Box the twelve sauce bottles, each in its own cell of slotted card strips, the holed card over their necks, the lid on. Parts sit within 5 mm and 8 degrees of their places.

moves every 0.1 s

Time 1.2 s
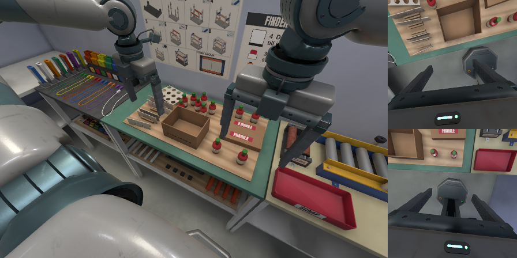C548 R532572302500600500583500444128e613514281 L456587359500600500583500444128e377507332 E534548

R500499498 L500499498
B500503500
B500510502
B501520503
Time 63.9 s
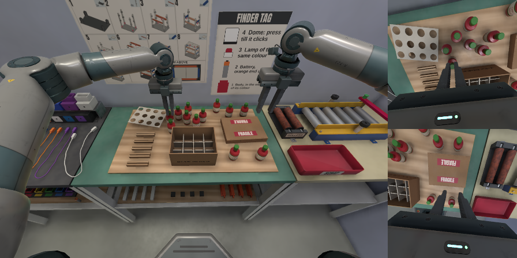C548 R571602368500600499600500500037e634547312 L470621386500600499600500500012e401549337 E500548

hold
hold
L499503496501500500526
L499507492
L499515489
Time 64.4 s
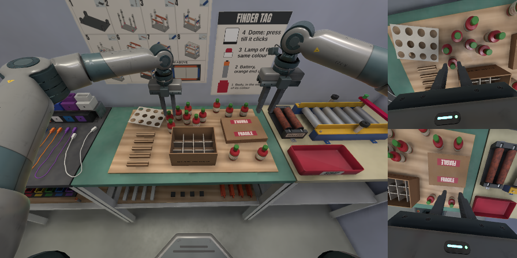C548 R571602368500600499600500500037e633547312 L470622385500600500600500500038e400550337 E500548

L499520488
L499520491
L499516494
L499510496
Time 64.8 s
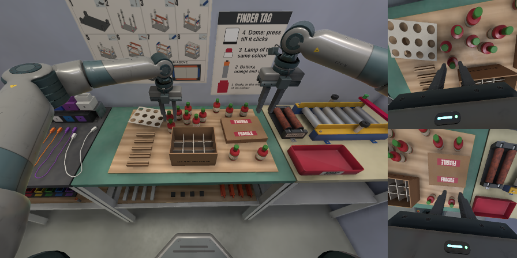C548 R571602368500600499600500500037e634547312 L470628383500600500600500500038e399553336 E500548

hold
L500501499
hold
hold
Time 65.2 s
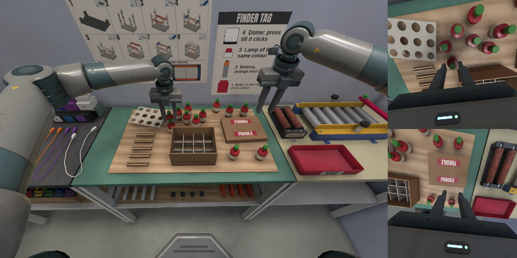C548 R571602368500600499600500500037e634547312 L470630382500600500600500500038e399554336 E500548

L499499499500500500476
hold
hold
hold
L500491499500500500494
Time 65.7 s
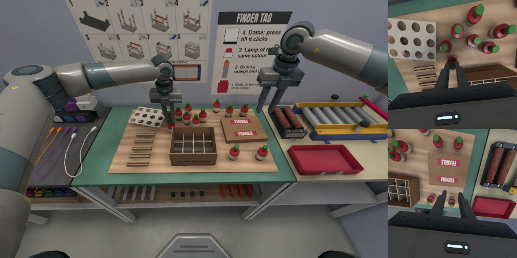C548 R571602368500600499600500500037e634547312 L470630382500600500600500500019e399554336 E500548

L500477499
L501461498e501478500
L501449495
L504443489
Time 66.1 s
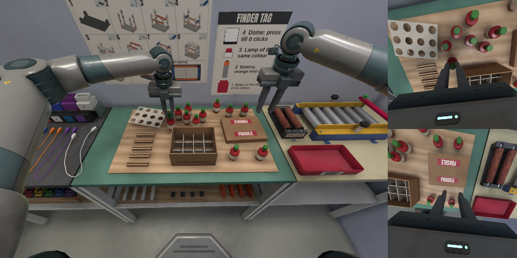C548 R571602368500600499600500500037e634547312 L470621382500600500600500500019e399549336 E500548

L508442482
L514450472
L519465463
L521480458e504487500
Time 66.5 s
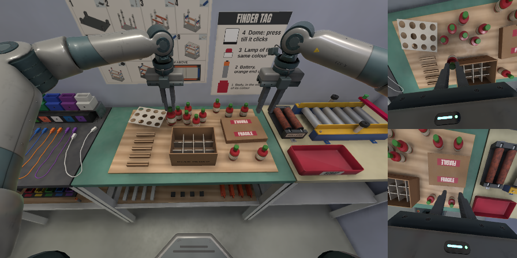C548 R571602368500600499600500500037e634547312 L474605375500600501600500501019e399540335 E500548

L520491460e505492501
L516498467
L511501476
L507502485
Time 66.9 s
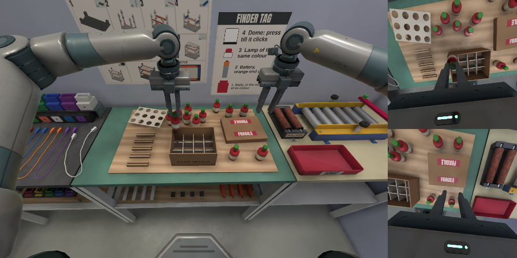C548 R571602368500600499600500500037e633548312 L480603364500600501600500500019e400538336 E500548

L503501491
hold
hold
hold
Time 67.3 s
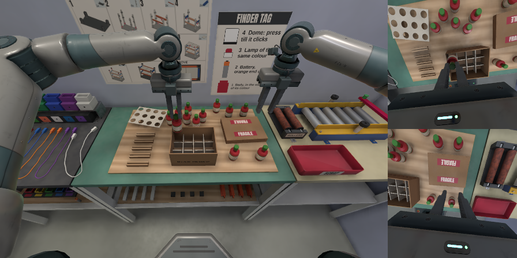C548 R571602368500600499600500500037e634548312 L481604362500600500600500500019e400538336 E500548

hold
L499505500
L499513500
L499525500
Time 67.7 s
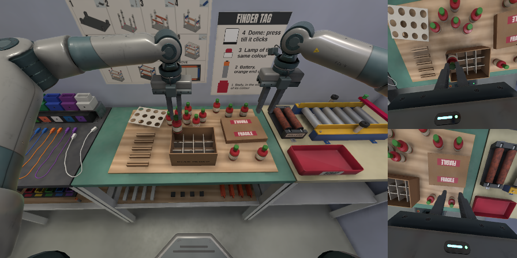C548 R571602368500600499600500500037e633548312 L481606363500600500600500500019e400539336 E500548

L500535499
L500542499
L500545499
L499542499e502524502
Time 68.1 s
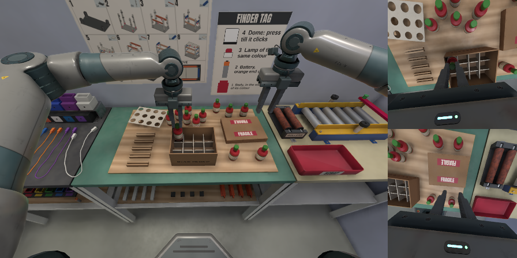C548 R571602368500600499600500500037e634548312 L481619363500600500600500500019e400547336 E500548

L499536499e501521501
L499527499e502514501
L500519498
L500510499
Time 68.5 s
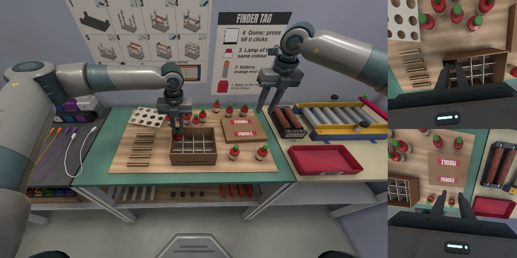C548 R571602368500600499600500500037e634548312 L481628363500600500600500500019e400552337 E500548

hold
hold
hold
hold
L500499499500500500510
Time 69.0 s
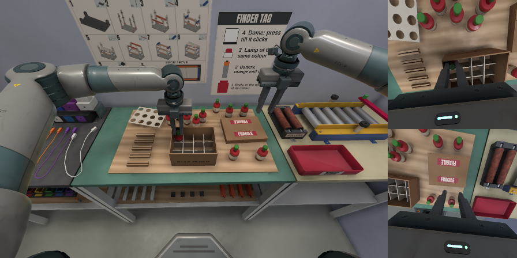C548 R571602368500600499600500500037e634548312 L481629363500600500600500500019e401553337 E500548

L500499499500500500504
L499493499
L499482499
L495475509
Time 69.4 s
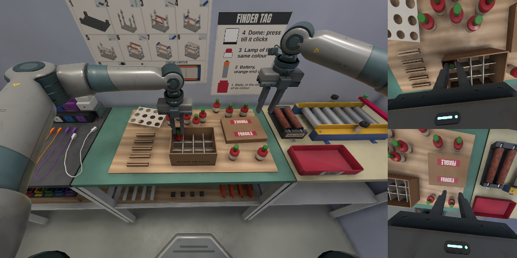C548 R571602368500600499600500500037e634548312 L481627363500600500600500500023e401552337 E500548

L489476526
L482481544
L478488556
L476494561
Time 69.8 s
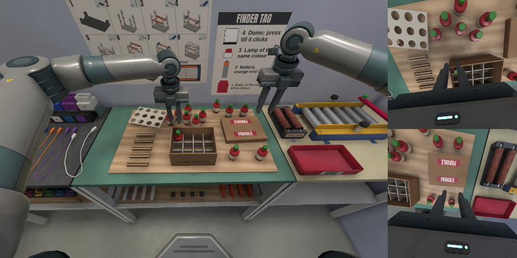C548 R571602368500600500600500500037e634548312 L477621374500600500600500500023e401549337 E500548

L475498562e514500505
L476499558
L479500552
L483501541
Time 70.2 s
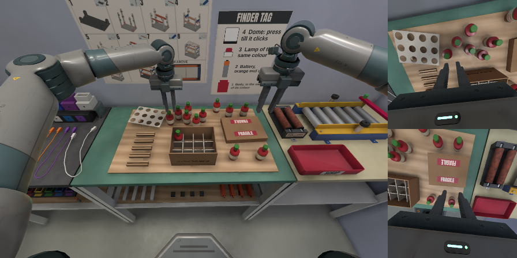C548 R571602368500600499600500500037e634547312 L470620393500600499600500500023e405548338 E500548

L488502529
L492502517
hold
L497500503
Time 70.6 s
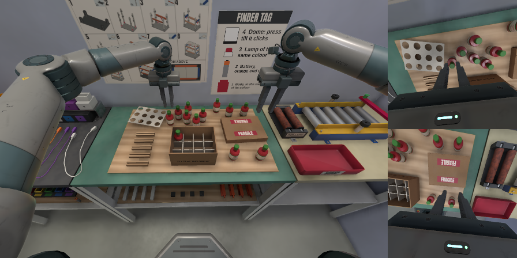C548 R571601368500600499600500500037e634547312 L467621400500600500600500500023e408549339 E500548

hold
hold
hold
L499503496500500500515
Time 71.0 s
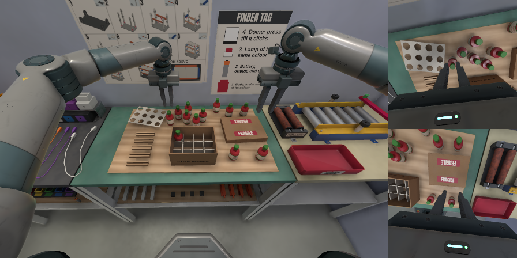C548 R571601368500600499600500500037e634547312 L467621401500600500600500500029e408549339 E500548

L499508492
L499515489e496506499
L499520488
L499520490
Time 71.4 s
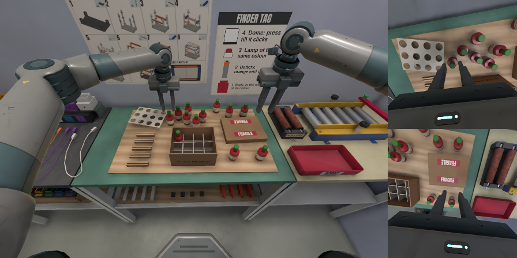C548 R571602368500600500600500500037e634548312 L467627398500600500600500500038e406552339 E500548

L499517494
L499510497
hold
hold
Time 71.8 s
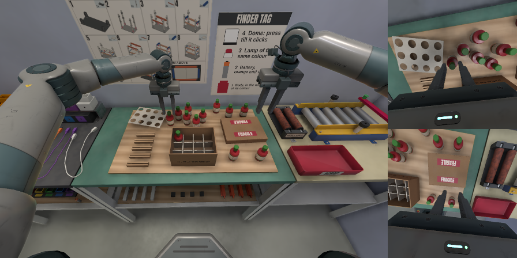C548 R571603368500600499600500500037e634548312 L467630397500600500600500500038e405554338 E500548

hold
hold
L499499499500500499477
hold
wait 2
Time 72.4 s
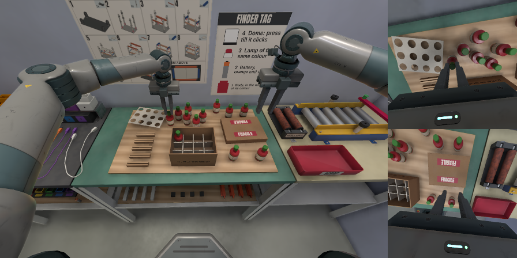C548 R571603368500600499600500500037e634548312 L467630397500600500600500500019e405554338 E500548

L500493498
L500481498500500500494
L501466496
L501451493
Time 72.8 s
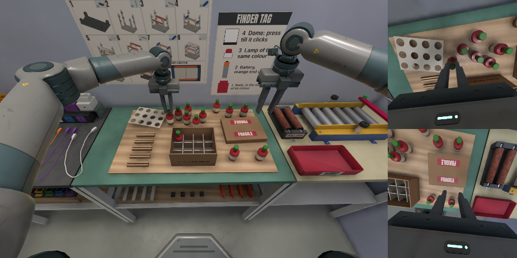C548 R571603368500600499600500500037e634548312 L467626397500600500600500500019e405552338 E500548

L504444484
L507443473e493469496
L511451461e491471495
L514462450
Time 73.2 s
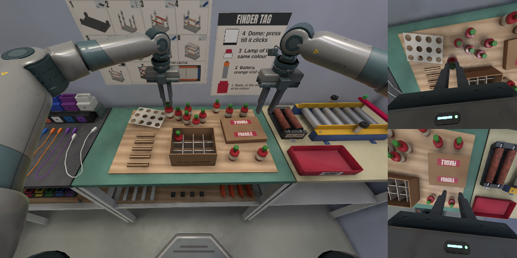C548 R571603368500600499600500500037e634548312 L469610390500600500600500500019e402543337 E500548

L516475442
L518486437
L518493435
L518498435e494496497
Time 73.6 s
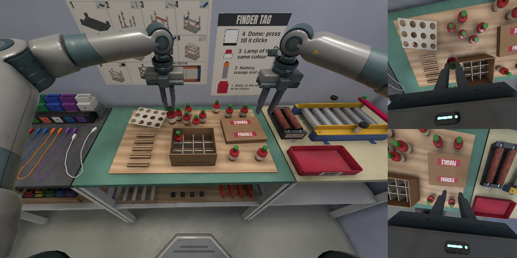C548 R571603368500600499600500500037e634548312 L475604372500600501600500500019e398539335 E500548

L517500439e499497499
L515501447e501497500
L512502458
L508502470
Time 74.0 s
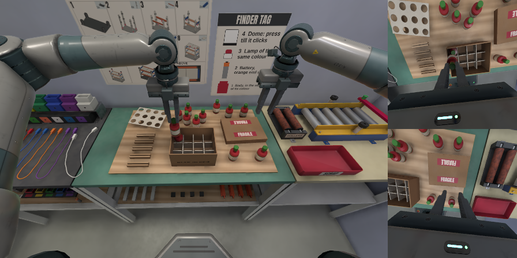C548 R571603368500600499600500500037e634548312 L479604355500600501600500500019e397538334 E500548

L505502480
hold
hold
hold
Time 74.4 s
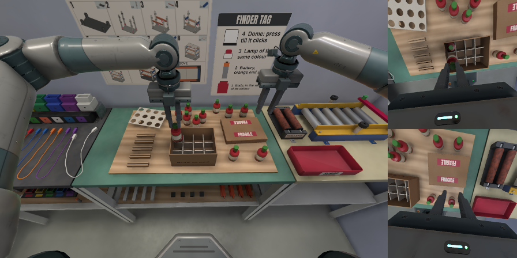C548 R571603368500600499600500500037e634548312 L481605351500600500600500500019e397538334 E500548

hold
hold
L499505499
L499513500
L499525500
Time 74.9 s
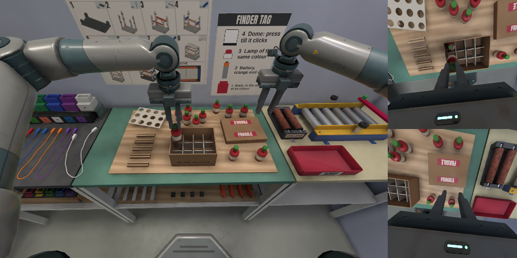C548 R571603368500600499600500500037e634548312 L481606351500600500600500500019e397539335 E500548

L499536499
L499543499
L499545499
L499542499
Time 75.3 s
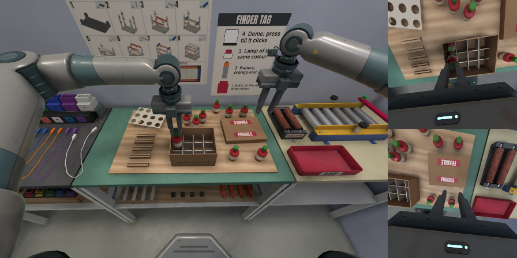C548 R571603368500600499600500500037e634548312 L481619351500600500600500500019e397547335 E500548

L499536499e501519501
L500527498e503514502
L500518499e503509501
L500510499e503507501
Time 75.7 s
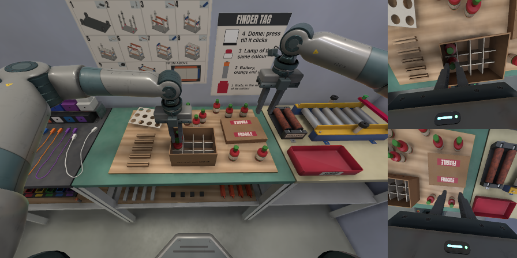C548 R571603368500600499600500500037e634548312 L481629351500600500600500500019e398552336 E500548

L500504499e503504501
Re498500502 Le501503501
hold
hold
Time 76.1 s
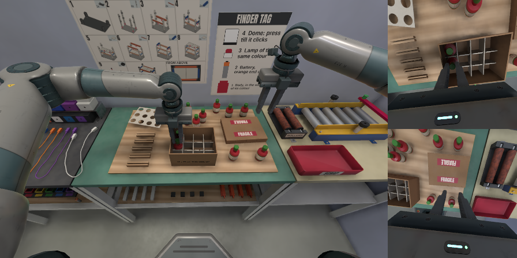C548 R571603368500600499600500500037e634547312 L481629351500600500600500500019e398552336 E500548

hold
L499500499500500500510
L499500499500500500504
L499493499
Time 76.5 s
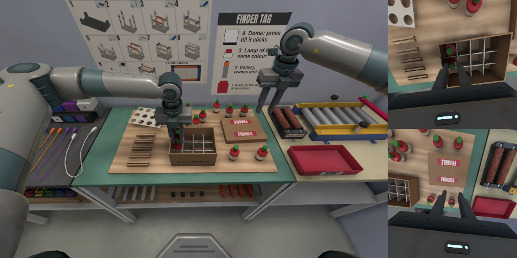C548 R571603368500600499600500500037e634547312 L481630351500600500600500500023e398552336 E500548

L499482499
L501475510
L504476528
L508482547
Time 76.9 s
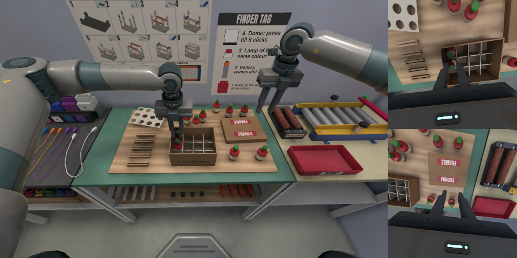C548 R571603368500600500600500500037e634547313 L482623356500600500600500500023e399549336 E500548

L510489559
L510494565e532497511
L510497567501500500500
L510498568
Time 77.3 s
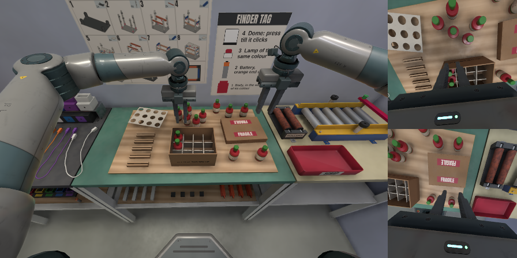C548 R571603368500600499600500500037e634547312 L485621376500600499600500500023e407548339 E500548

L510499567
L510500563
L508501555
L506501544
